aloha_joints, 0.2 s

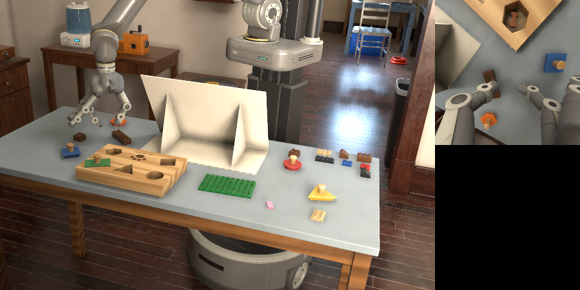R joints 17 51 -7 91 -3 44 -10, 616 -222 97, 0 0 -100, 87 -49 0, 35, tips 0 -30 176, 30 123 159, 0 28 178, -30 121 160. Torso joints 820. Camera 1524 977 677, -72 -57 -41, -64 77 5
[0.295, 0.890, -0.119, 1.594, -0.045, 0.771, -0.180, 0.23, 0.000, -0.030, 0.176, 0.030, 0.123, 0.159, 0.000, 0.028, 0.178, -0.030, 0.121, 0.160, 0.820]

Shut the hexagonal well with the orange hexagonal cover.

[0.375, 0.857, -0.114, 1.668, -0.041, 0.730, -0.245, 0.23, 0.000, -0.030, 0.176, 0.030, 0.125, 0.157, 0.000, 0.028, 0.178, -0.030, 0.126, 0.156, 0.820]
